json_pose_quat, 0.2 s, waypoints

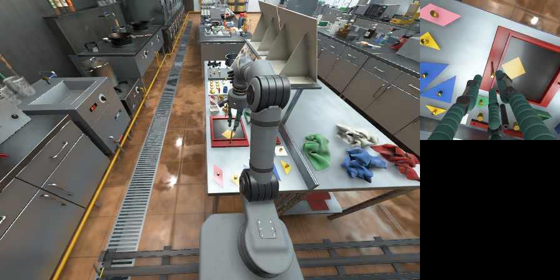R 579 19 991, -2 0 -100, 50 87 -1, 33. Base. Camera 19 167 1511, 66 -2 -75, -3 -100 0
{"arm": {"position": [0.579, 0.019, 0.991], "rotation": [0.008, -0.258, -0.966, 0.004], "gripper": 0.033}, "base": [0.000, 0.000, 0.000]}

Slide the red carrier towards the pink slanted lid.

{"arm": {"position": [0.583, 0.023, 0.991], "rotation": [0.004, -0.257, -0.966, 0.000]}}
